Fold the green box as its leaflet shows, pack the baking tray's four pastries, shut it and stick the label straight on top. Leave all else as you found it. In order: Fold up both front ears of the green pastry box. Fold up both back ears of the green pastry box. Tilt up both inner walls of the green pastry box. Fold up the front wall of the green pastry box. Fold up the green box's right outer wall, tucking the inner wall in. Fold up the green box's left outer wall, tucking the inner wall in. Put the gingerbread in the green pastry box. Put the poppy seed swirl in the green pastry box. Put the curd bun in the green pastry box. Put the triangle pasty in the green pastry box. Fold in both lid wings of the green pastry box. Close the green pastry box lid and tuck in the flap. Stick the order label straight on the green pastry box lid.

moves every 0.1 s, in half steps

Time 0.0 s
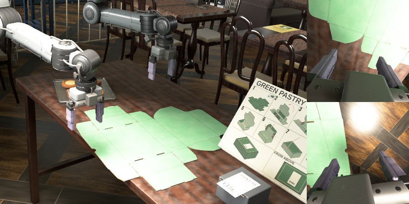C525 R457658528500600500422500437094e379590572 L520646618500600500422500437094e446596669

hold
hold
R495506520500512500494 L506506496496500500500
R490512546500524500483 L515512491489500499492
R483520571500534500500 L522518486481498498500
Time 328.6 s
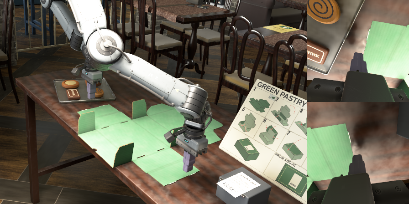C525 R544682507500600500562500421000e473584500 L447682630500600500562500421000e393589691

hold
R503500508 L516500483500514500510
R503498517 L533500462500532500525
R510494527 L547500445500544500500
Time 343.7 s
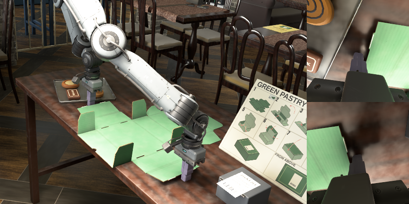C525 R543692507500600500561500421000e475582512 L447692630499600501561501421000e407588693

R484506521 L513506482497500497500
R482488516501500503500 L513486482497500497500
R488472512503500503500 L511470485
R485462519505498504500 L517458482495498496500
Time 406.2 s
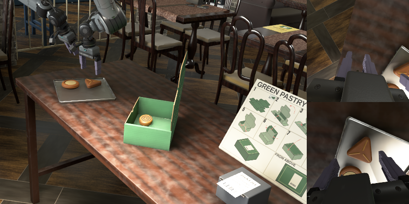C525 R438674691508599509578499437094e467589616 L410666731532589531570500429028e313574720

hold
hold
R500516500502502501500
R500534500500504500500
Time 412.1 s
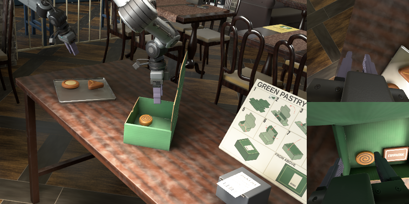C525 R521666604512599499488500401074e494564540 L410666731532589531570500429028e313574720

R542500457500512500500
R522500477
hold
hold
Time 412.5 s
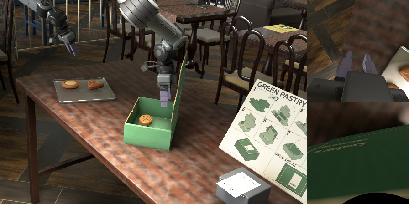C525 R527665598512599498482500402074e494561537 L410666731532589531570500429028e313574720

hold
hold
R500500500
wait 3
R484502517500496500500
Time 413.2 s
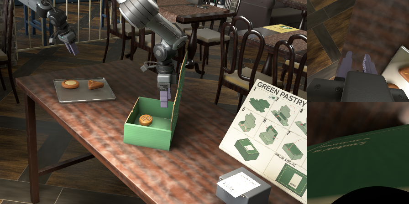C525 R527666598512599498483500402074e494561537 L410666731532589531570500429028e313574720

R466504535500492500503e500514515
R449506554500486500500
R440506565500482500500
R430508571500480500500
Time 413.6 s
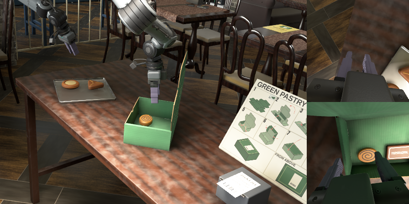C525 R515667611512599500494500400077e493566542 L410666731532589531570500429028e313574720

R429506573500480500505
R429506573500480500500
R430506571500480500500
R428508570500480500500
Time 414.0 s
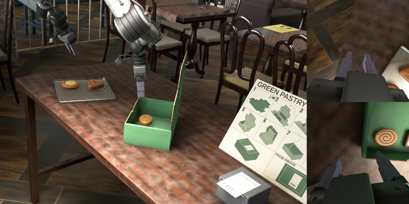C525 R499668627512599501510500400082e490576551 L410666731532589531570500429028e313574720

R430508571500480500504e487536558
R432508572500480500500
R432506572500480500500
R428506570500480500500
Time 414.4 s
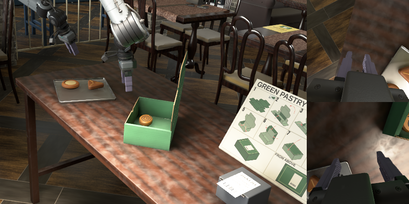C525 R483670643512599503525500403086e486584565 L410666731532589531570500429028e313574720

R430506571500480500504
R432506572500480500500
R430506571500480500504e476520571
R430508571500480500500e478514571
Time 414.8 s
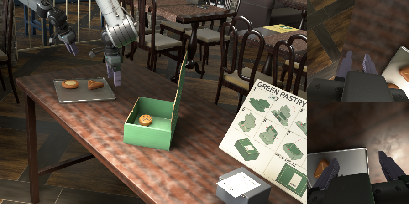C525 R468671659511599505540500409094e480590580 L410666731532589531570500429028e313574720

R430508571500480500500e474512572
R430506571500480500500e471510573
R430506571500480500500e471506573
R431506569500480500500e471500573
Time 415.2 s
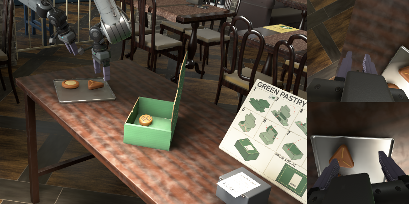C525 R452673676511599506554499416094e473593597 L410666731532589531570500429028e313574720

R432506566500480500500
R445504556502484501500
R459502541502488501500
R480502519
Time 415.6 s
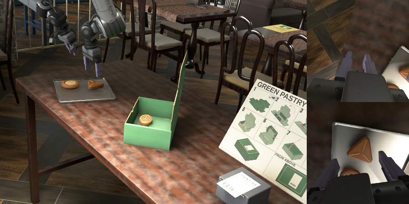C525 R441674687510599508563500423094e467592610 L410666731532589531570500429028e313574720

hold
hold
hold
hold
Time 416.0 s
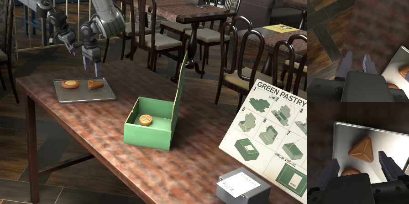C525 R441674687510599508563500423094e467592610 L410666731532589531570500429028e313574720

R501516498500498500500
R503534497
R504544495500496500500
R502548496
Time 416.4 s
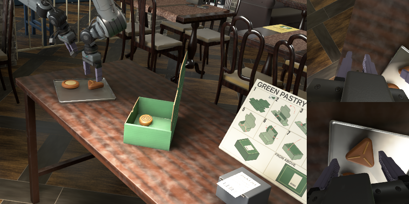C525 R442682686510599508565500424094e468591611 L410666731532589531570500429028e313574720

R501546498
R502540501500500500486
R502530501e497496516
R500522500
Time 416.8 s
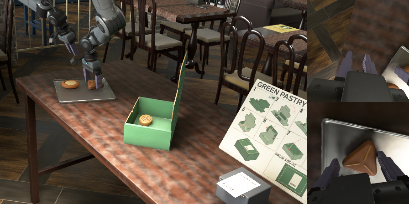C525 R442690686510599508565500424084e467590614 L410666731532589531570500429028e313574720

hold
R498502499
hold
R500500500500500500496
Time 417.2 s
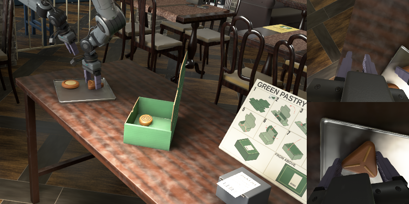C525 R442691686510599508565500424077e466590615 L410666731532589531570500429028e313574720

hold
R500502500500500500493
hold
hold
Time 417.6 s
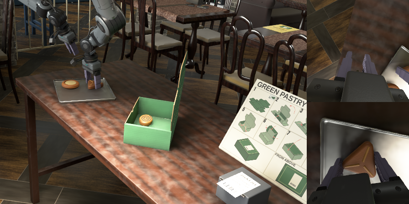C525 R442691686510599508565500424072e466590615 L410666731532589531570500429028e313574720

R500502500500500500490
hold
R500502500500500500504
hold
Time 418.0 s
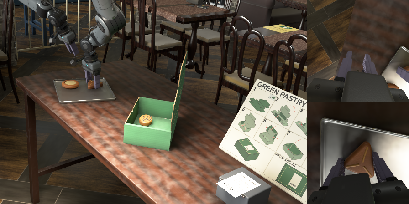C525 R442691686510599508565500424065e466590615 L410666731532589531570500429028e313574720

hold
R500500500
hold
hold
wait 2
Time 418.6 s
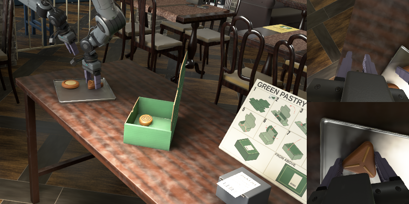C525 R442691686510599508565500424073e466590615 L410666731532589531570500429028e313574720

R500478500
R501454498500500500497
R516440485500504500490
R532436469500508500490
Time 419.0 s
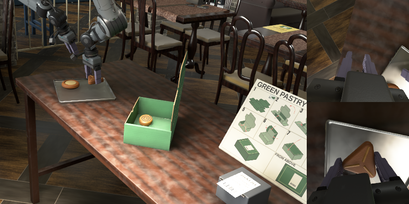C525 R443682685510599508564500423072e469591610 L410666731532589531570500429028e313574720

R549440452500512500500e528506440
R558446441500516500504e526506435
R564454437498518499500e518506431
R567462432498520499500e514504432
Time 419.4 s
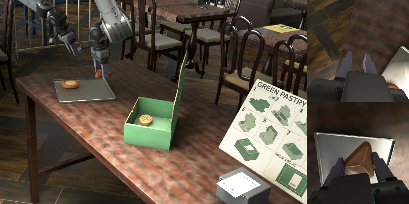C525 R455670673510599507555500417065e474592595 L410666731532589531570500429028e313574720

R567472430500520500500e518498431
R571484427500520500500e523492431
R573492428498522499500e525486430
R571498427498524499500e525482430
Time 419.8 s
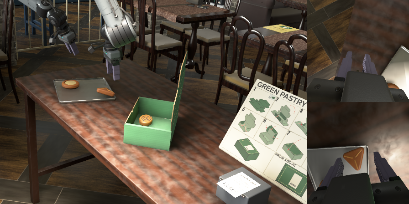C525 R470665657512599505541500409072e479591579 L410666731532589531570500429028e313574720

R571500427499524502500e526478428
R571502427500522500500e525472430
R571502427500522500500e525468432
R571500427500522500500e523466436
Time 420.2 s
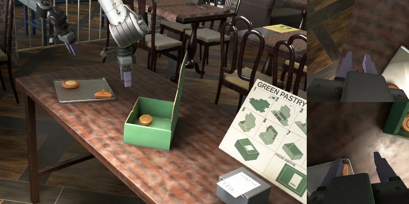C525 R486666640512599503524500403072e485585563 L410666731532589531570500429028e313574720

R571500427500522500500e519464438
R571500427500524500500e518460442
R571500427500522500500
R570500429500522500500
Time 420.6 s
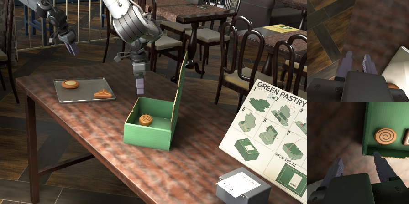C525 R502666624512599501507500400072e489576550 L410666731532589531570500429028e313574720

R570500429500522500500
R571500427500520500500
R571500427500520500500
R567500430500518500500
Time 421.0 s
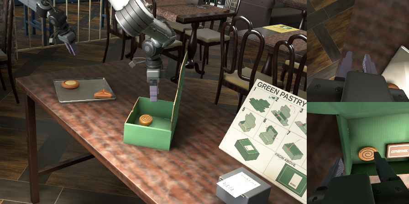C525 R518666607512599499490500400072e491567541 L410666731532589531570500429028e313574720

R555500444500514500500
R539500458500512500500
R521500479
hold
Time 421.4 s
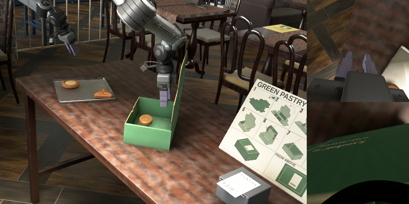C525 R527665598512599498482500402072e493563537 L410666731532589531570500429028e313574720

hold
hold
hold
hold
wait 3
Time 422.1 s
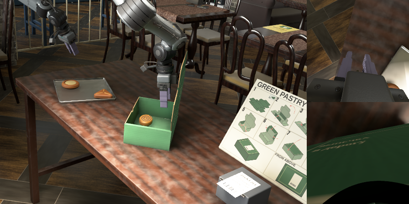C525 R527666598512599498482500402072e493563537 L410666731532589531570500429028e313574720

R482500516500498500500
R461500537500496500505
R439502556500492500500e494526522
R426500565500490500509e493532530
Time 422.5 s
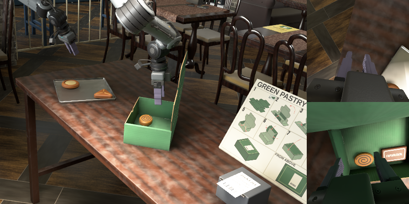C525 R519666605512599498485500401075e492566540 L410666731532589531570500429028e313574720

R421498572500490500500
R421500572500490500503
R420500573500488500500
R421500572500488500504
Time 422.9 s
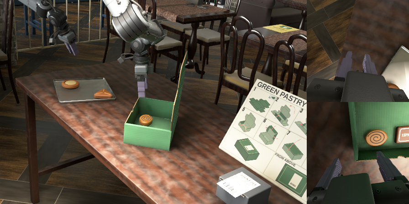C525 R501665621512599499494500400084e488576549 L410666731532589531570500429028e313574720

R421500572500488500500
R421502572500488500506
R421500572500488500500
R422502570500488500500e471538573
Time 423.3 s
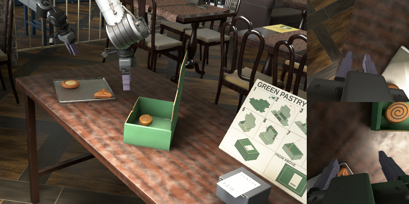C525 R483665637512599501503500400094e481587562 L410666731532589531570500429028e313574720

R421506572500488500500e459540571
R421512572500490500500e432544561
R420526569500490500500e430538547
R427534563500490500500e458522543
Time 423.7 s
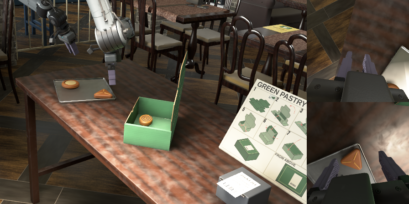C525 R466669654512599501512500401094e469595576 L410666731532589531570500429028e313574720

R444530549500492500500e488508541
R461522537e502500534
R477514520502498501500e505498518
hold
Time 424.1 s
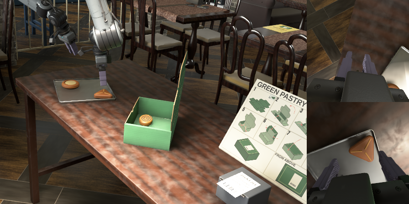C525 R456674662512599502516500401094e467596584 L410666731532589531570500429028e313574720

R501500498500500500500
hold
hold
R481500509
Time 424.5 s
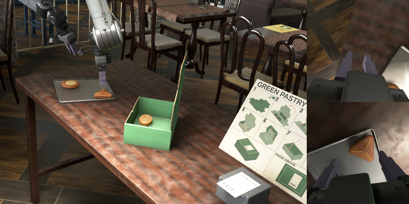C525 R456674662512599502516500401094e467597584 L410666731532589531570500429028e313574720

R456500519
R429500529
R413498535
R407498539
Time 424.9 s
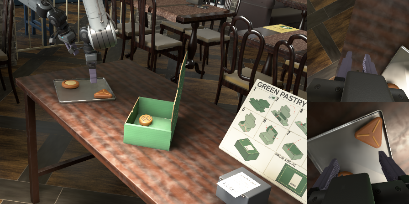C525 R442674668512599502516500401094e460598590 L410666731532589531570500429028e313574720

R407500539
R407500539
R413498537
R427498530
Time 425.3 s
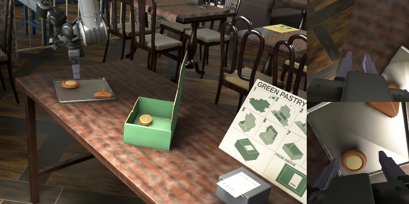C525 R421674677512599502516500401094e451599601 L410666731532589531570500429028e313574720

R448500522
R473500512500502500500
hold
hold
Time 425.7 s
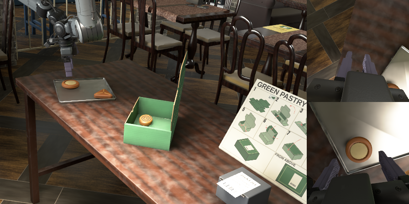C525 R414674680512599501515500401094e447598606 L410666731532589531570500429028e313574720

hold
hold
hold
R502516501500498500500
R504534502
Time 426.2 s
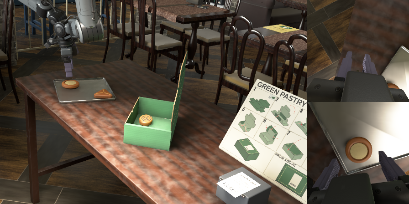C525 R414675680512599502515500401094e448598606 L410666731532589531570500429028e313574720

R504544502502498501500
R500548500502496501500
R501548498500498500500
R502540501500500500490
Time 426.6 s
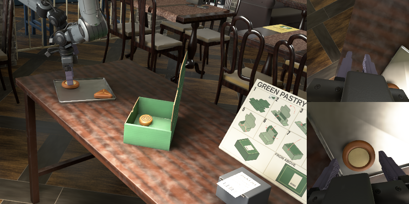C525 R415686680512599502517500401094e450596610 L410666731532589531570500429028e313574720

R499530502
R500520500
R501510498
hold
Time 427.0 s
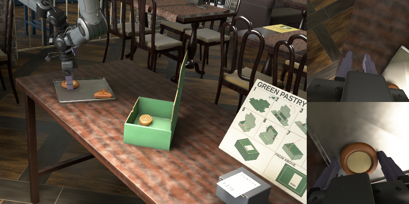C525 R415690680512599502517500401086e450596612 L410666731532589531570500429028e313574720

hold
R500500500500500500495
hold
hold
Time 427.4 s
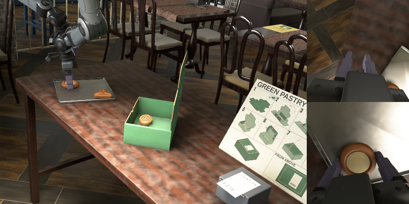C525 R415691680512599502517500401081e450596612 L410666731532589531570500429028e313574720

R500502500
R500502500500500500496
hold
hold
hold
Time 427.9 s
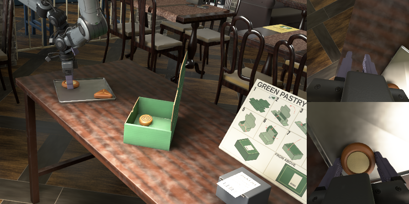C525 R415691680512599502517500401076e450596612 L410666731532589531570500429028e313574720

hold
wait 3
R500478500
R503454497
R520440485500502500500
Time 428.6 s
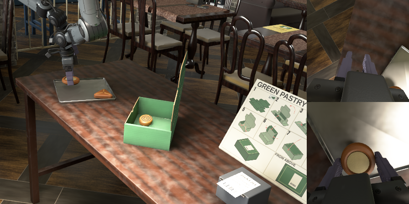C525 R416684679512599502517500401076e450597609 L410666731532589531570500429028e313574720

R540438470500504500500
R559444457500504500500
R572450449500506500500
R579456444498506499500
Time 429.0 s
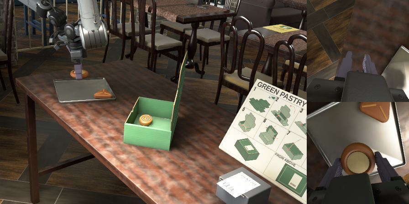C525 R429671670512599502513501401076e453600592 L410666731532589531570500429028e313574720

R580462442498506499500
R582472441498508499500e490502430
R585482440498508499500e493498438
R585490440500508500500e498496437
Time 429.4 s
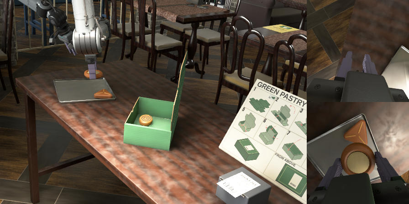C525 R448666656512599501507500400076e451600576 L410666731532589531570500429028e313574720

R583498439500508500500e501494441
R585500440498508499500
R585500440499508497500
R583500439501508498500
